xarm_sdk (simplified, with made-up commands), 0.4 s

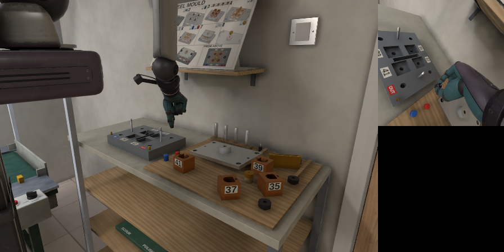R 463 175 131, 2 2 -100, 74 67 2, 2, tips 15 34 124, 16 58 126, 7 45 63, -10 43 56, -22 42 50. Base. Camera -9 -557 380, 58 76 -29, 80 -60 -1
arm.set_servo_cartesian([462.5, 175.1, 131.2, 178.6, -0.2, 132.1])
arm.set_gripper_position(18)
arm.move_thumb(15.2, 34.4, 123.9)
arm.move_index(15.8, 57.7, 125.6)
arm.move_middle(6.8, 45.1, 62.8)
arm.move_ring(-10.0, 43.2, 55.6)
arm.move_little(-22.0, 41.9, 50.4)
base.move(0.0, 0.0, 0.0)

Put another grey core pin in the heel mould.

arm.set_servo_cartesian([470.0, 281.3, 126.3, 177.9, -0.6, 144.0])
arm.set_gripper_position(0)
arm.move_thumb(16.9, 48.3, 119.1)
arm.move_index(17.9, 44.0, 121.0)
arm.move_middle(6.7, 45.2, 62.8)
arm.move_ring(-10.1, 43.4, 55.5)
arm.move_little(-21.4, 41.5, 50.7)
base.move(-0.1, -0.2, 0.0)
